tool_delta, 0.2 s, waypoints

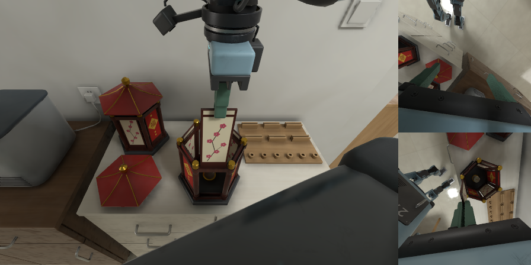R 37 195 249, 0 100 1, 0 -1 100, 4. L -300 207 49, 0 100 0, -92 0 -39, 110. Base. Head -23 46. Camera 579, 0 72 70, 100 0 0

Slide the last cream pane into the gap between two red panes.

R500500513501500499496 L500499500500499500500 B500500500 E505500
